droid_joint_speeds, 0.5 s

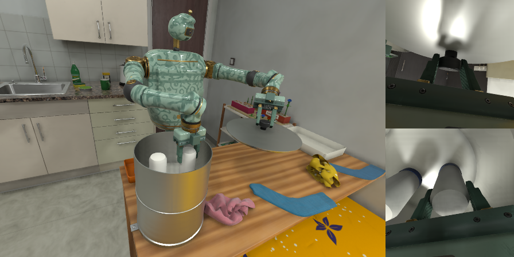R joints 79 17 -72 54 -147 116 169, 582 -172 1168, -1 -1 -100, -10 100 0, 60. L joints 88 31 -79 69 110 -59 2, 660 112 1307, 50 -55 -67, 75 67 2, 39. Torso joints 539. Base. Camera 1084 -449 1554, -79 45 -42, 46 88 8

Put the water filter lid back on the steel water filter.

[0.00, -0.01, 0.00, -0.01, 0.00, -0.01, -0.01, 0.36, 0.00, 0.00, 0.00, 0.00, 0.00, 0.00, 0.00, 0.73, 0.000, 0.000, 0.000, 0.000]
